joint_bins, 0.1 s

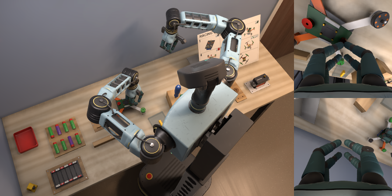R joints 91 68 -78 115 -84 102 131, 420 -280 271, 0 0 -100, -11 99 0, 5, tips 19 -11 131, 19 10 131, -19 10 131, -19 -11 131. L joints 91 10 -115 88 -79 67 -14, 400 -7 68, -15 -1 -99, 6 -100 0, 0, tips 18 9 130, 19 -6 128, -19 -10 131, -19 10 131. Torso joints 731. Base. Camera -140 521 1477, 31 -36 -88, -72 -69 3

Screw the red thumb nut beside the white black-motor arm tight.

128 128 128 128 128 128 128 13 128 128 128 128 128 128 128 128 128 128 128 128 128 127 128 128 127 130 115 28 128 128 128 128 127 128 128 128 128 128 128 128 128 128 128 128
